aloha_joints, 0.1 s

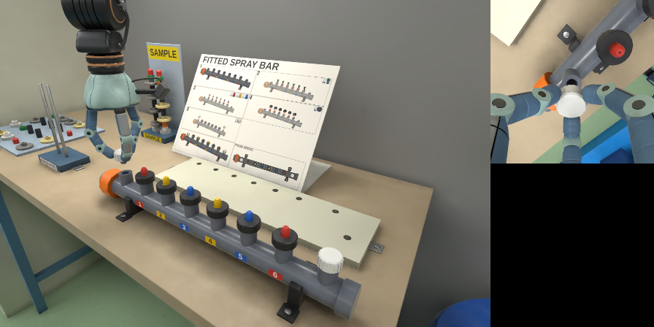R joints -27 24 106 -4 44 -162, 412 217 123, -1 0 -100, -98 -21 1, 24, tips 0 -21 146, 17 10 147, -18 10 146. Torso joints 287. Base. Camera 118 -289 353, 73 52 -43, 58 -81 1
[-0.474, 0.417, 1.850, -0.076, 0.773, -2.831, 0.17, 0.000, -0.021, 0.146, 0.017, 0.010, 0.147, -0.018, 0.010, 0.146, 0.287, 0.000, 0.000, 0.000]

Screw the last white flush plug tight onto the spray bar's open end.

[-0.473, 0.437, 1.858, -0.078, 0.745, -2.830, 0.07, 0.000, -0.014, 0.144, 0.008, 0.004, 0.143, -0.009, 0.005, 0.142, 0.287, 0.000, 0.000, 0.000]
